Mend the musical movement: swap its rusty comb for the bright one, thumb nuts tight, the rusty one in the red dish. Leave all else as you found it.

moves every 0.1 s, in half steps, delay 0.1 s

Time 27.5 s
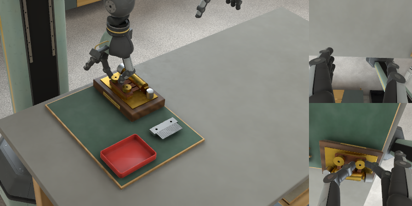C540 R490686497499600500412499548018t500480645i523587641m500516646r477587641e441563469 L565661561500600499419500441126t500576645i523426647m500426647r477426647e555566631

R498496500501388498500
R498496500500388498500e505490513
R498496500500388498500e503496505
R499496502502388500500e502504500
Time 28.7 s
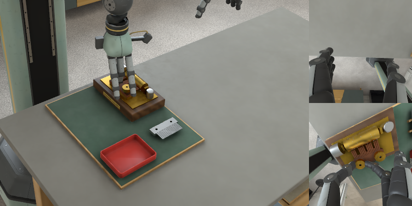C540 R490686497502600495543495410018t500480645i523587641m500517646r477587641e444556477 L565661561500600499419500441126t500576645i523426647m500426647r477426647e555566631

R496496501498476499500
hold
hold
hold
hold
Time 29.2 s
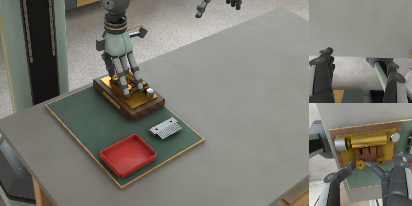C540 R490686497504600494560493420018t500481645i523587641m500517647r477587641e444554480 L565661561500600499419500441126t500576645i523426647m500426647r477426647e555565631

R496496501502506500500t500506498m500490497
R498496500502512500500t500501500m500499500
R498496500502518501500t500499500m500501500
R498498500502528501500t500499500
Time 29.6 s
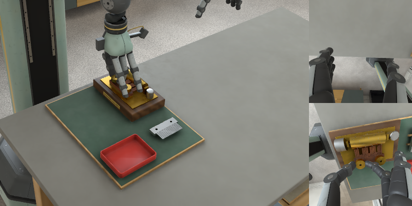C540 R490686497504600495555494417020t500480645i523587641m500518647r477587641e444554479 L565661561500600499419500441126t500576645i523426647m500426647r477426647e555565631

R498498500505562503500t500499499m500501499
R498498500509598504500t500499500
R496500499507614502500t500495500i500501499m500505500r500501499e489528466
R496500499502616500500t500495500i500508494m500506499r500508494
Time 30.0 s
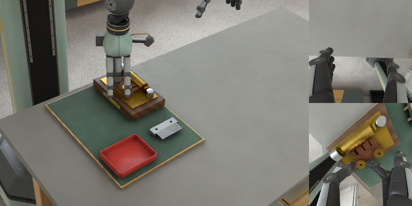C540 R490685497500600499503499400023t500479645i523587641m500520647r477587641e442558474 L565662561500600499419500441126t500576645i523426647m500426647r477426647e555565631

R496500501498616500500t500495500i500512491m500505500r500512491
R498498500498616500500t500498500i500512491m500502500r500512491
R498498500498616500500i500509493r500509493
R498500500500618500500i500506495m500499500r500506495e495528479
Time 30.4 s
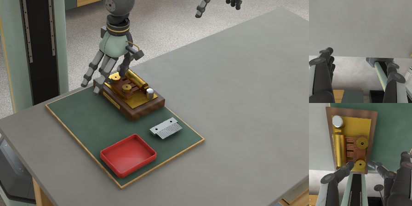C540 R490685497499600499425499434033t500474645i523598633m500525647r477598633e440564468 L565661561500600499419500441126t500576645i523426647m500426647r477426647e555566631

R496500501500616500500
R496498501498618500500
R496498501498616500500
R498500500498616500500e496528483
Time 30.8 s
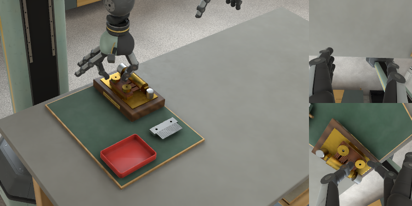C540 R490685497499600500401499516032t500474645i523602630m500524647r477602630e438570463 L565661561500600499419500441126t500576645i523426647m500426647r477426647e555566631

R498500500500616500500
R498498500500618502500
R498498500505618503500e489530482
R498500499507618504500
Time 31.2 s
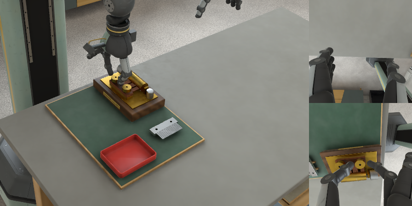C540 R490685497499600501449498586032t500474645i523602629m500524647r477602629e437577459 L565661561500600499419500441126t500576645i523426647m500426647r477426647e555566631

R498500499507616502500
R496500501506616500500
R496498501504616499500e481528482
R496498501502618500500
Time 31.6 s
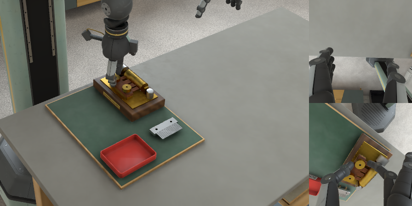C540 R490686497502600507533493594032t500474645i523602629m500524647r477602629e432585454 L565661561500600499419500441126t500576645i523426647m500426647r477426647e555566631

R496500501501618498500
R494502501501618498500e492526492
R496500501501616498500
R497498503500616498500
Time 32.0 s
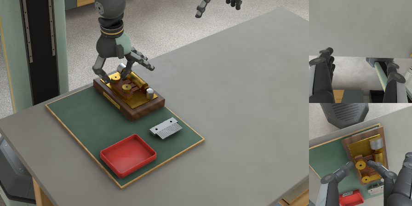C540 R490686497509600503594491534032t500474645i523602629m500524647r477602629e429590451 L565661561500600499419500441126t500576645i523426647m500426647r477426647e555566631

R499498502498616499500e521512511
R499498502498606500500e527484518
R498498500500568500500e518476514
R496498501500528500500
